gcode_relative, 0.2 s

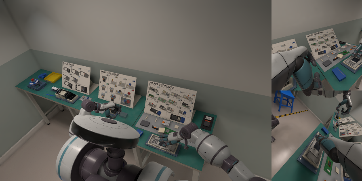R 572 -109 57, 19 -11 -98, -2 99 -11, 35, tips 72 128 92, 38 177 119, 6 189 126. L 551 370 188, 4 -40 -92, -96 25 -15, 14, tips 24 -34 133, 26 -82 135, 9 -54 93. Base. Camera -170 -356 1259, 63 44 -64, 47 -87 -13

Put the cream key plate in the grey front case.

T1 G91 G1 X0.0 Y0.0 Z0.0 A0.0 B0.0 C0.0 S38.5
T1 M100 (thumb) 17.8 -53.3 34.0
T1 M100 (index) -9.8 -22.1 18.8
T1 M100 (middle) -0.5 -76.5 17.1
